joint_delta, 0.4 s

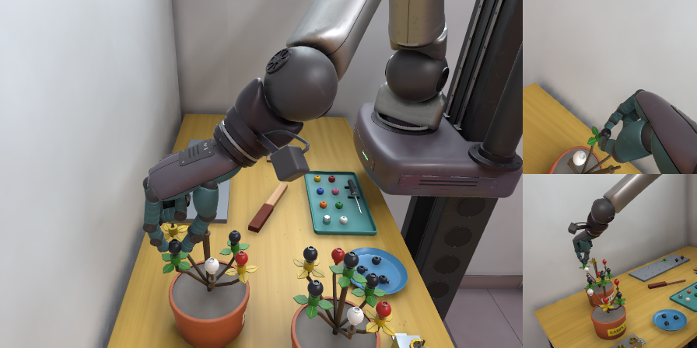R joints -48 31 8 93 -64 38 90, 473 424 189, 14 3 -99, 97 17 15, 4, tips 15 34 124, 15 61 125, 6 45 63, -10 42 56, -22 42 51. Torso joints 654. Camera 382 782 522, -2 -84 -54, -100 0 3

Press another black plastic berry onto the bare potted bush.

R495508493504488492516496t505535483i507466482m500500501r500500500l500500500
